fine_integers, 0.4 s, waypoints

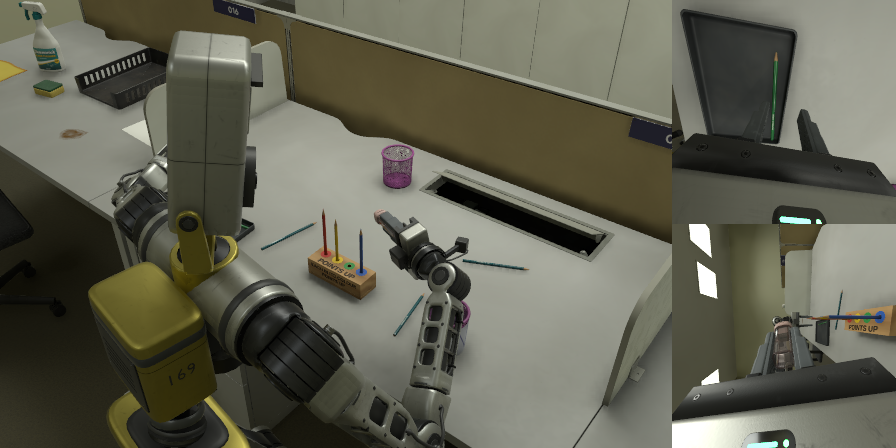R 461 41 250, 21 98 0, 23 -5 -97, 21. L 391 608 79, 3 3 -100, 99 16 3, 40. Base. Camera -295 -743 1053, 50 63 -59, 77 -64 -4
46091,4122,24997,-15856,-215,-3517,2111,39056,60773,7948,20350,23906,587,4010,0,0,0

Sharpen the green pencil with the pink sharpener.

46116,4104,25000,-15854,-184,-3498,1229,37013,61988,7022,18658,25304,-55,4010,20,-7,-2
